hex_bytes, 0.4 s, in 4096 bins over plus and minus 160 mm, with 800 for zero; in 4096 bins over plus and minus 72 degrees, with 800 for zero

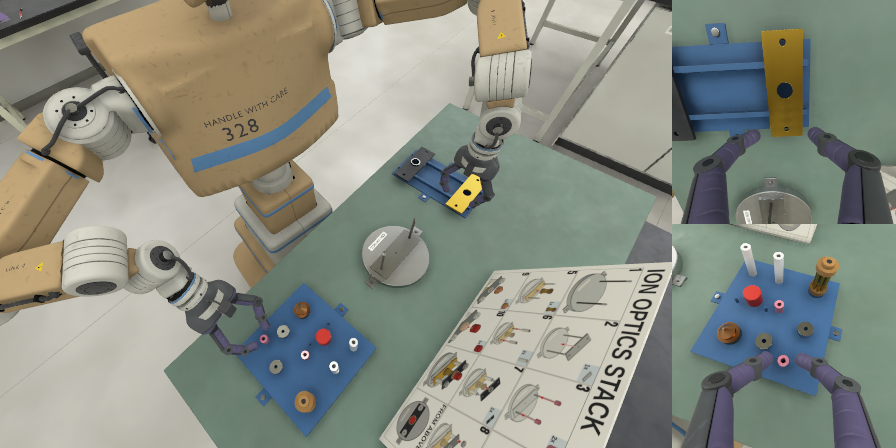R -184 608 131, 53 81 -26, -44 0 -90, 25, tips 0 -21 146, 0 20 146. L 272 609 453, -1 100 -1, 73 0 -68, 55, tips 0 36 146, 0 -36 147. Base. Camera 663, -4 85 53, 100 5 0

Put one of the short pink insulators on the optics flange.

8037FA800800800800CD18008008008008008009FD8407F87FE803801905800800800800800800800800800
